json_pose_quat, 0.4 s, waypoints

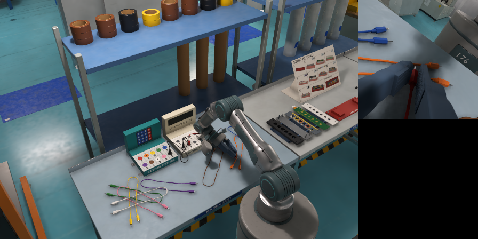R 445 -138 30, -87 -24 -42, -34 92 18, 11. Base. Camera -483 818 1347, 65 -42 -63, -57 -82 -3
{"arm": {"position": [0.445, -0.138, 0.030], "rotation": [0.539, 0.198, -0.818, 0.019], "gripper": 0.011}, "base": [0.000, 0.000, 0.000]}

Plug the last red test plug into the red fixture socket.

{"arm": {"position": [0.499, -0.052, 0.130], "rotation": [0.493, 0.140, -0.859, -0.023], "gripper": 0.000}}
